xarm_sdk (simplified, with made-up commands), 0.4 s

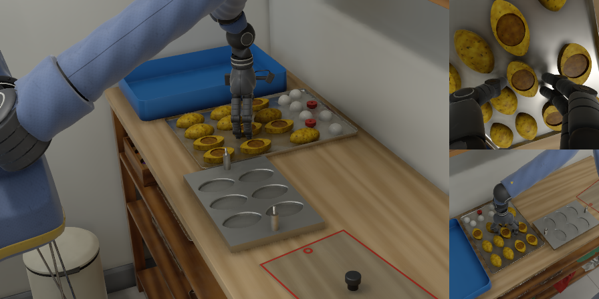R 750 21 30, 0 0 -100, -62 -78 0, 66, tips 0 -45 177, 15 43 178, -15 43 178. Base. Camera -161 -1623 958, 40 79 -47, 87 -48 -6
arm.set_servo_cartesian([749.8, 20.6, 30.2, -179.8, -0.1, -38.3])
arm.set_gripper_position(367)
arm.move_thumb(0.0, -45.1, 176.6)
arm.move_index(15.2, 43.2, 177.8)
arm.move_middle(-15.2, 43.2, 177.8)
base.move(0.0, 0.0, 0.0)

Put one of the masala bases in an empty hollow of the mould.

arm.set_servo_cartesian([749.9, 20.7, 23.5, -179.7, -0.2, -38.3])
arm.set_gripper_position(369)
arm.move_thumb(0.0, -45.4, 176.7)
arm.move_index(15.2, 43.6, 177.8)
arm.move_middle(-15.2, 43.6, 177.8)
base.move(0.0, 0.3, 0.0)
